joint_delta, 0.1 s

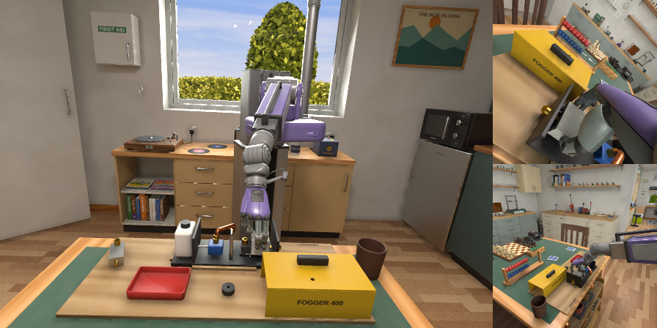R joints 31 70 55 16 -35 -25, 592 -275 369, 0 0 -100, 96 -28 0, 53, tips 15 12 122, 23 80 123, 6 80 123, -8 29 71, -16 30 61. Torso joints 706. Base. Camera 1175 -510 758, -92 29 -28, 29 96 5

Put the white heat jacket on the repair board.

R499526491490476513485t500517497i499490499m500490498r500499497l500500499 B500500500
